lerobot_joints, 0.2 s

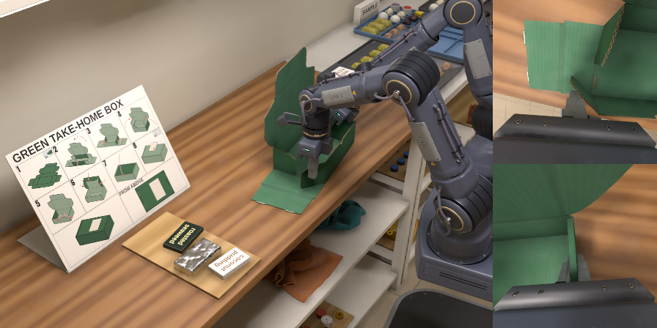R joints -41 34 -34 111 -26 15 34, 527 -133 30, 50 0 -86, 1 -100 0, 9. L joints -20 28 -6 99 -19 59 26, 456 140 58, 0 0 -100, 2 -100 0, 0. Torso joints 392. Base. Camera -60 1496 1065, 39 -73 -56, -89 -46 -1
{"right_j1.pos": -40.8, "right_j2.pos": 34.1, "right_j3.pos": -33.9, "right_j4.pos": 110.9, "right_j5.pos": -26.2, "right_j6.pos": 15.3, "right_j7.pos": 33.8, "right_grip.pos": 8, "left_j1.pos": -19.7, "left_j2.pos": 28.5, "left_j3.pos": -6.4, "left_j4.pos": 98.9, "left_j5.pos": -19.1, "left_j6.pos": 59.2, "left_j7.pos": 25.9, "left_grip.pos": 0, "t1.pos": 391.8, "forward.pos": 0.0, "left.pos": 0.0, "turn_left.pos": 0.0}

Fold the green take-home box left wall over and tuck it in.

{"right_j1.pos": -40.1, "right_j2.pos": 35.6, "right_j3.pos": -33.9, "right_j4.pos": 111.4, "right_j5.pos": -26.1, "right_j6.pos": 13.6, "right_j7.pos": 34.0, "right_grip.pos": 0, "left_j1.pos": -21.8, "left_j2.pos": 33.4, "left_j3.pos": -5.6, "left_j4.pos": 92.7, "left_j5.pos": -18.4, "left_j6.pos": 61.1, "left_j7.pos": 28.1, "left_grip.pos": 3, "t1.pos": 390.9, "forward.pos": 0.0, "left.pos": 0.0, "turn_left.pos": 0.0}
